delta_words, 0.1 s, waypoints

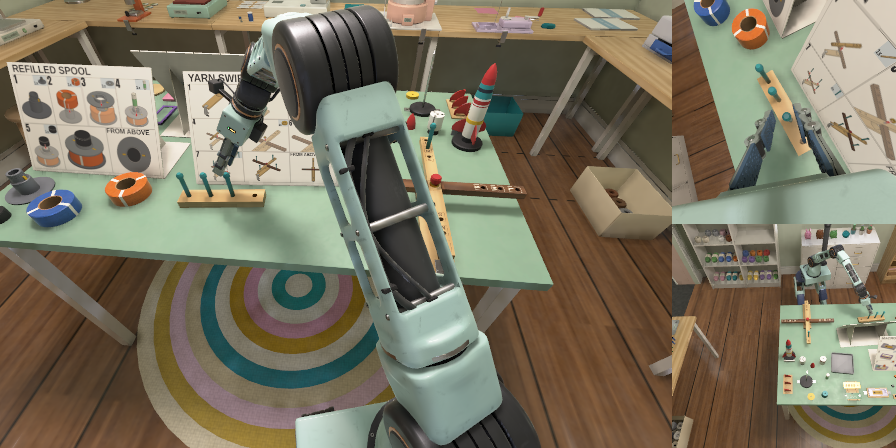R -276 463 631, -51 85 13, 27 1 96, 34. Base. Camera 597, 0 74 68, 100 0 0

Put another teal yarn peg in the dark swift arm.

R down 26 away 1 cw 1 B500500500
